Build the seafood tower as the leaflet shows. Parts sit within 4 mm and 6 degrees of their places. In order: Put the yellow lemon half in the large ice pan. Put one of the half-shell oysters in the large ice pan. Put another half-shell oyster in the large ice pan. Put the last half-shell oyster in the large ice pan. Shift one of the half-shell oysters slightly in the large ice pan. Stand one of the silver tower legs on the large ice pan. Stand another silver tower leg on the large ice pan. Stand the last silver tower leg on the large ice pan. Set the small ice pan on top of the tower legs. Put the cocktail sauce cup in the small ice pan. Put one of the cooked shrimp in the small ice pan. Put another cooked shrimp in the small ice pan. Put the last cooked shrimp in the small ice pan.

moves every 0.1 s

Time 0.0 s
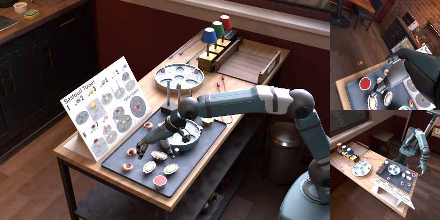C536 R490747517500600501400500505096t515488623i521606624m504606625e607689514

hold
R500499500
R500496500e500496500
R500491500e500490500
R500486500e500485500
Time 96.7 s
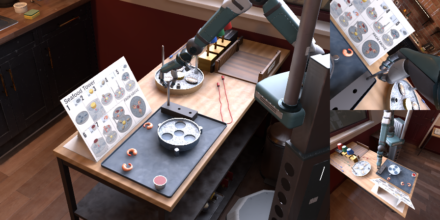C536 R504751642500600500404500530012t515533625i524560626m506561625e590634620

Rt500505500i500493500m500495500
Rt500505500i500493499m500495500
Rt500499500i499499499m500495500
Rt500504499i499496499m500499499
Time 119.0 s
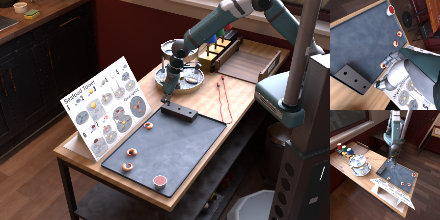C536 R506744608504585553446547430060t515509624i524584625m507584625e588634602

R492520437492509507500
R492521437492509507500
R493520437491510506500
R493521437490510506500
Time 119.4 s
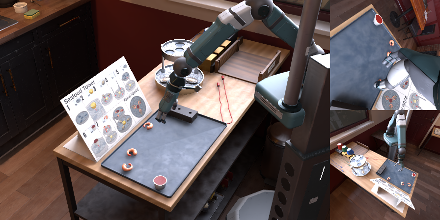C536 R502752583503590543433534433060t515509624i524584625m507584625e584638593

R492521437489510505500
R491520437489510505500
R492519437488510504500
R492518437487510504500
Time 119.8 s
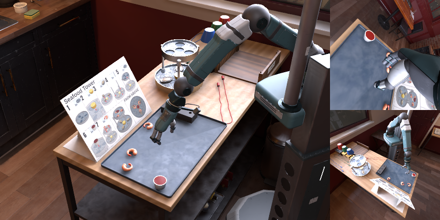C536 R498761557502596528422519440060t515509624i524584625m507584625e580646582

R492517437486510504500
R492516438486510503500
R493513442487510502500
R494510449488508502500
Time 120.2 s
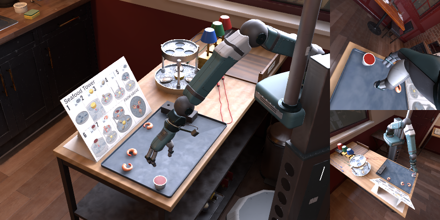C536 R494767532501600509414506449060t515509624i524584625m507584625e577655572

R495507463491506501500
R497504476494504501500
R499501489
hold
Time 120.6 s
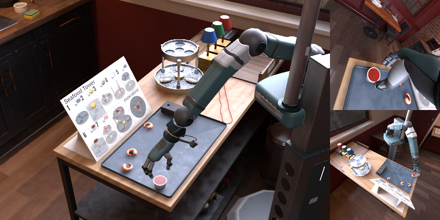C536 R492769520500600500411500455060t515509624i524584625m507584625e577660568

hold
R500500500
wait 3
R500505500
R500512500
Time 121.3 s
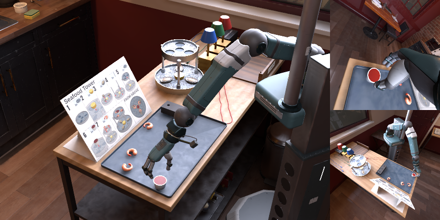C536 R492770520500600500411500454060t515509624i524584625m507584625e576661567

R501521499500500500500
R501526498
R501524498
R501517499
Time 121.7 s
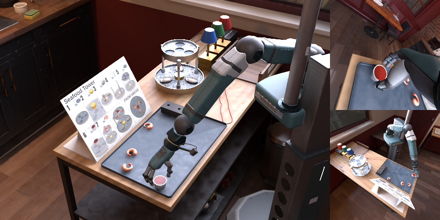C536 R493779520501600500411500454060t515509624i524584625m507584625e574667566

R500508500
hold
hold
Rt500506500i500494500m500495500
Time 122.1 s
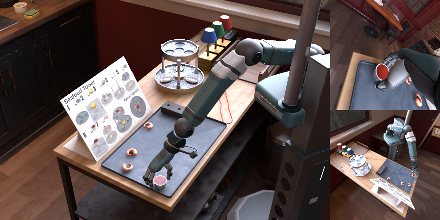C536 R492782519500600500411500454060t515509624i524584625m507584625e574669566

hold
Ri500494500m500495500
Rt500504500i500495500m500495500
Rt500504500i500495500m500495500
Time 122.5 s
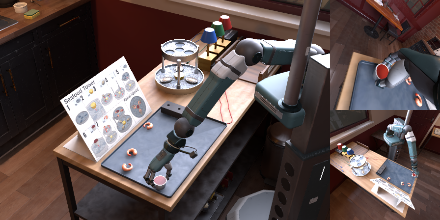C536 R492782520500600500411500454047t515515625i524577625m507577625e574669566

Rt500504500m500495500
Rt500499500i500501500m500495500
Rt501503500i499499500m500499500
Rt501507499i499497500m500499499
Rt501510499i499496500m500498499
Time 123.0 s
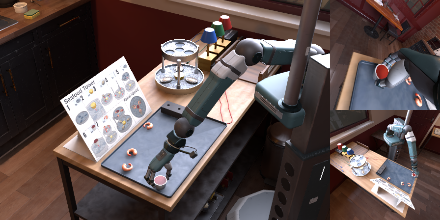C536 R492782520500600500411500454046t515515625i524576625m507574625e574669566

Ri500496500m500497499
Rt500509499i500495499m500496499
Rt500508499
hold
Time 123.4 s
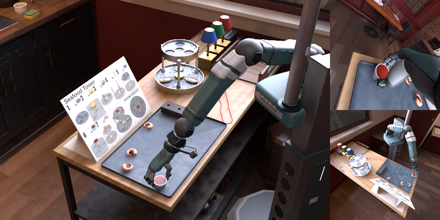C536 R493782520500600500411500454044t515516624i524575625m507575625e574669566

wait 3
R500499500
hold
hold
R500497500
R500494500
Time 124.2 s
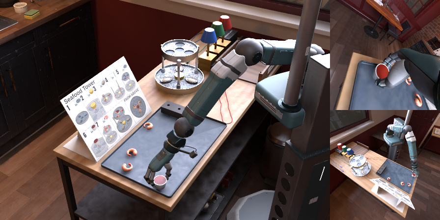C536 R492781519500600500411500454044t515516624i524575625m507575625e574669566

R500490501
R501487503
R502488512500501500500
R503491524500503500500
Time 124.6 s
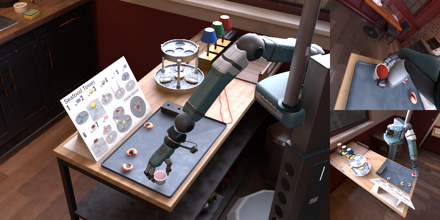C536 R493777521500600500411500455044t515516624i524575625m507575625e575665567

R504491538500505500500
R505489548500507500500
R507485556500509500500
R508483560500510499500
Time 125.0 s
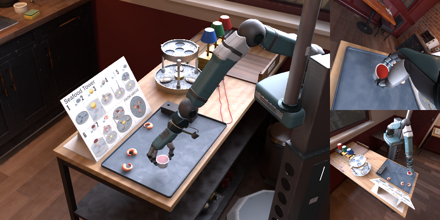C536 R496772542500600500406500465044t515516624i524575625m507575625e576655575

R507481563500510499500
R507480564501510500500
R507478564501510500500
R507478563500511499500
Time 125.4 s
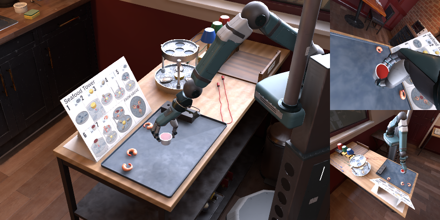C536 R499763567500600500402500479044t515516624i524575625m507575625e580643587

R507477563500511499500
R506477563500511500500
R507476563501512500500
R507476563500512500500
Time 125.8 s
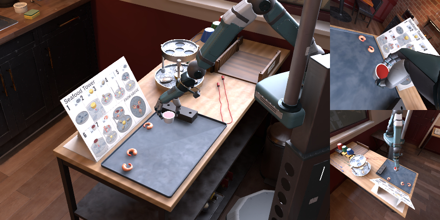C536 R503754592500600500400500496044t515516624i524575625m507575625e587634599

R507475563501512499500
R506476563501512499500
R506476563500512500500
R507476564500513500500
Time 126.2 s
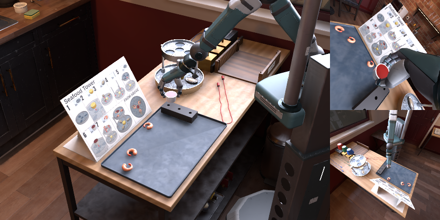C536 R506744617500600500401500513044t515516624i524575625m507575625e594628608

R508476564500513500500
R508477564501512500500
R507478564501512500500
R507479565500512500500
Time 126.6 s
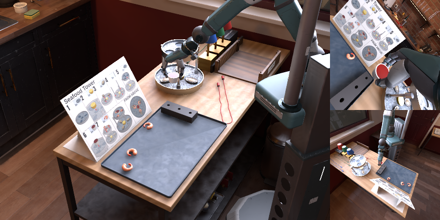C536 R510735642500600500405500531044t515516624i524575625m507575625e601625616

R508480565500512500500
R508481565500512500500
R509483566500512500500
R509486567500512500500
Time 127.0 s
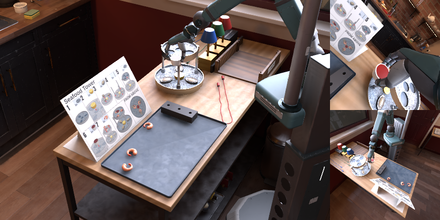C536 R513728668500600499412500547044t515516624i524575625m507575625e604624623

R509489567501511500500
R509491566501511500500
R509494564500510500500
R508498560500509500500
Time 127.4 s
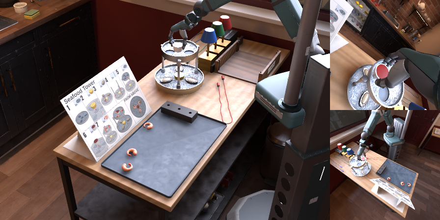C536 R517725693500600499420501560044t515516624i524575625m507575625e604628632

R507502552501508500500
R506504541501506500500
R505503528501504500500
R503502517
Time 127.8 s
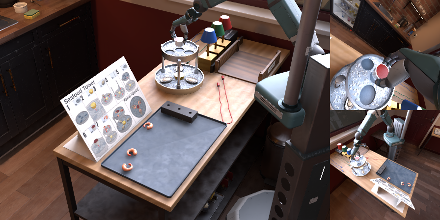C536 R519726708500600500425500566044t515516624i524575625m507575625e602633640

R502501508500501500500
R501500503
hold
hold
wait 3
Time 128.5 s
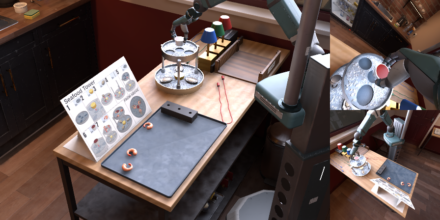C536 R519726710500600500425500566044t515516624i524575625m507575625e602634641

R500505500
R501511500
R501516499
R500518499
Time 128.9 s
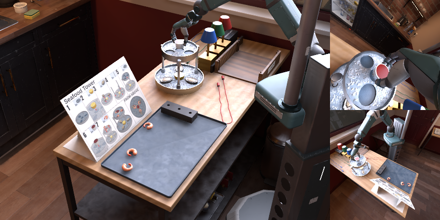C536 R520731709500600500425501566044t515516624i524575625m507575625e601635642

R500515500
R500512500t500506500i499497500m500497500
R501506500t500502500i500499500m500499500
Rt500499500i500501500m500501500
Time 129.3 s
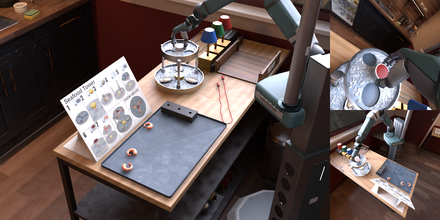C536 R520736709500600500425501566045t515516625i524576625m507575625e600637643

Rt500497500i500503500m500503500
R500500500t500495500i500505500m500505500
Rt500494500i500507500m500508500
R500500500t500496500i500505500m500506500
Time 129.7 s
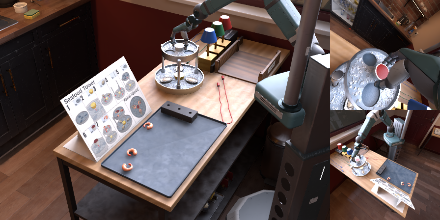C536 R520736709500600500425500566056t515510625i524582625m507582625e600637643

Rt500499500
hold
hold
R500495500
R500490500
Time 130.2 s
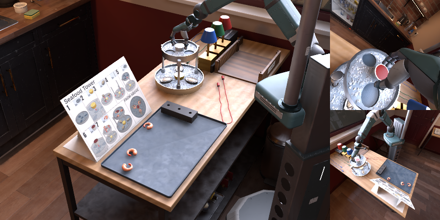C536 R519734710500600500425500566058t515510625i524583625m507583625e600636643

R500482500
R501477500
R500478500
R500484500
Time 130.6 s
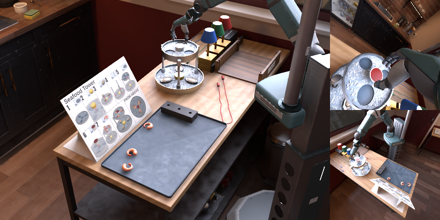C536 R520726709500600500425500566058t515510625i524583625m507583625e602634641

R500493500
hold
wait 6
Rt500499500i499502501m499499500
Rt501495500i498507501m499490497
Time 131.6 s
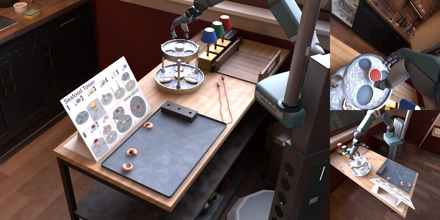C536 R520725709500600500425500566059t515510625i524585626m506583625e603633641

Rt500487500i495514500m498470481
Rt500481499i494515499m499464462
Rt500483498i494514498m501473458
Ri496509498
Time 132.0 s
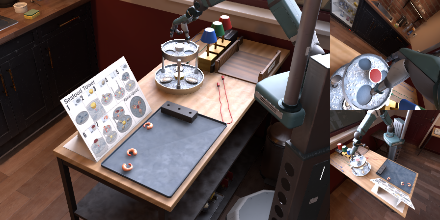C536 R520725709500600500425500566068t515491624i517603625m506545584e603633641

hold
Rm500499494
Rm500500496
R499500496t500517501i499489501m500500497
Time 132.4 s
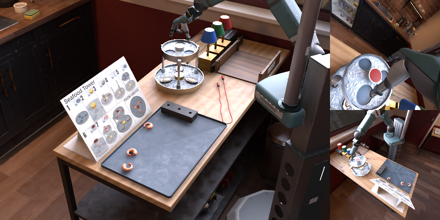C536 R520725709500600500425500566071t515489623i516605624m506543575e603633641

R497499490500499501500
R493498477499498501500t500515501i500486501
R488498462499497502500t500512500i500487500
R483501449498495502500t500507500i500487500
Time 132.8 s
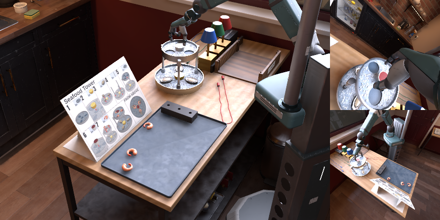C536 R516724698498600499423499564041t515509625i515587625m506543575e603631637

R480503442498494503500t500506500i500495500
R479508438497494503500t500501500i500499500
R478511437497493503500t500505500i500496500m500500498
R478514437497493502500t500501500i500497500m500500499
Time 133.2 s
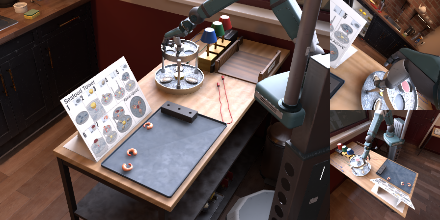C536 R506728674494600495417498556034t515513624i515581625m506543574e601628628

R478516438497493502500t500503500i500496500
R479519438496494502500t500499500i500501500m500500501
R479521438496494502500i500501500
R479522438496493502500i500501500
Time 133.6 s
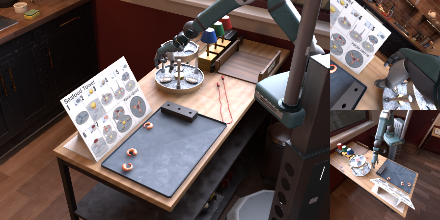C536 R497736649492599490412498548034t515513624i515581625m506543574e595630622

R479522439497493502500
R480523440496494502500
R480524440496494502500
R479525440496494502500
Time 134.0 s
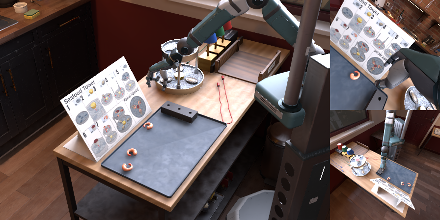C536 R488746625491598484408498540034t515513624i515581625m506543574e587635614

R479525440496494502500
R480525440496494502500
R481524441496494502500
R480524440496495501500
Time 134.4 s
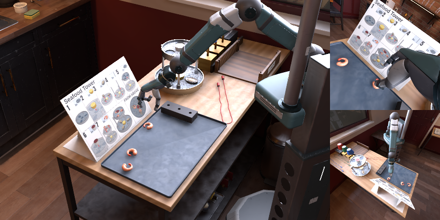C536 R480756601491597478405498532034t515513624i515581625m506543574e578644606

R480524440496495501500
R480524441496495501500
R480522440496495501500
R480520440495496501500
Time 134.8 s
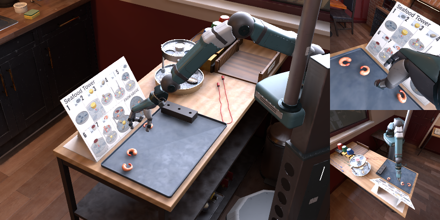C536 R471766577492596472403500525034t515513624i515581625m506543574e570657596

R480519439495496501500
R480517441496496501500
R481513445496496501500
R485509456
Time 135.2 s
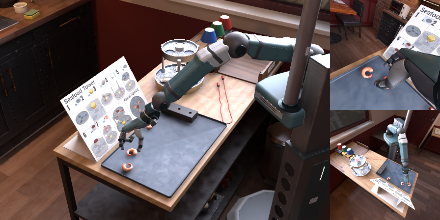C536 R462772553493594467402500520034t515513624i515581625m506543574e566672586

R490505470497499501500
R494502483
hold
R499500498500500500500
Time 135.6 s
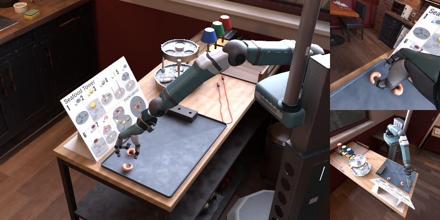C536 R460773547493593465402500519034t515513624i515581625m506543574e565678582

R500499500
hold
hold
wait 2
R500505499
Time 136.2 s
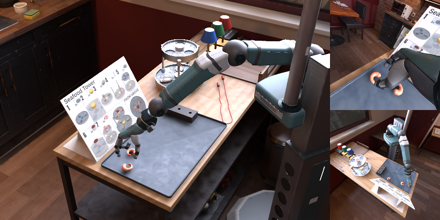C536 R460773547493593465402500519034t515513624i515581625m506543574e565678582

R500511498
R499520496500499500500
R499526495
R500524496
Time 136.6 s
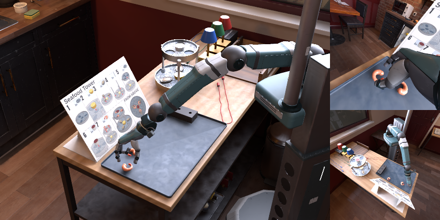C536 R460779546494593465402500519034t515513624i515581625m506543574e564685581

R500516498
R500507499
hold
hold
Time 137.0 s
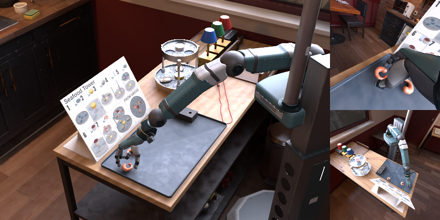C536 R459785545494593465402500518034t515513624i515581625m506543574e563689581

Rt500505500i500495500
hold
Rt500505500i500495500
Rt500504500i500495500
Rt500504500i500495500
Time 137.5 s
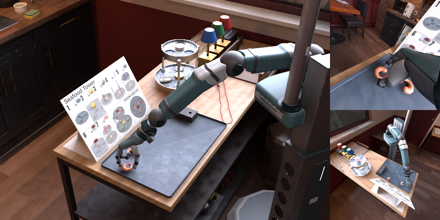C536 R459785545494593465402500518026t515518625i515575625m506543574e563689581

Rt500500499i500499500
Rm500500499
Rm500500498
Rt500502500i500498500
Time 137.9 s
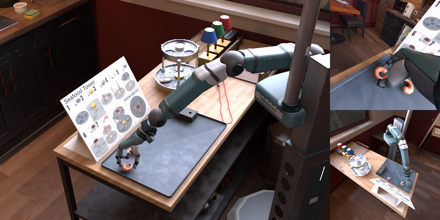C536 R459785545494593465402500518027t515517624i515575625m506543573e563689581

hold
hold
R500499500503496500500
R499499499507492500500
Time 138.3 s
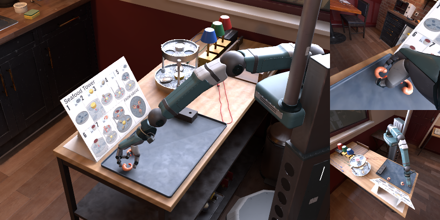C536 R459785545495594467401500515026t515518624i515575626m506543572e563689581

R499499497513485499500
R499499496517480499500
R500499496518477501500
R500500497517476503500
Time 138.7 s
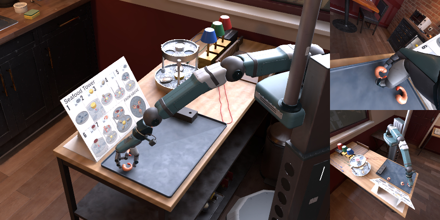C536 R459785544501599489401500487026t515518624i515575626m506543572e563694580

R501500497517476504500
R501500496517475505500
R502500496516476507500
R503501497515477508500
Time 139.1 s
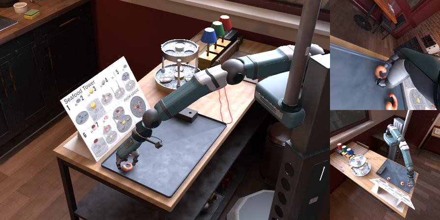C536 R459785544493599512411499454026t515518624i515575626m506543572e564696578

R502500498512482507500
R502500499508488505500
R501500499504494503500
hold
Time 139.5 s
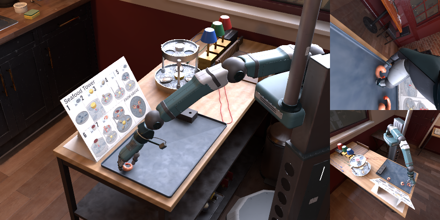C536 R460785544484597521420500440026t515518624i515575626m506543572e564694577

hold
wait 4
Rt500504500i501496499m500500499
R500498500t500505500m500500497
R500491501i500495499
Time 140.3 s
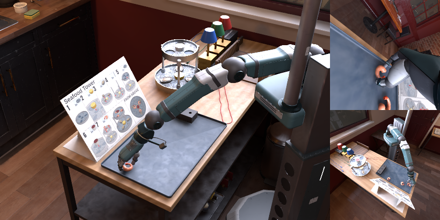C536 R460784544485597521420500441025t515519624i515574625m506543571e564694577

R501484504m500500497
R505482516500502500500m500500498
R510483530500504500500
R514482544500506499500
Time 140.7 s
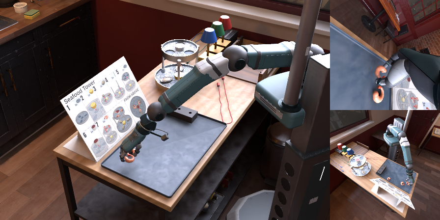C536 R462778552485597521417500444025t515519625i515573625m506543568e565682579

R517479554500507499500
R518477559500508500500
R518476560500508500500
R518475560500509499500
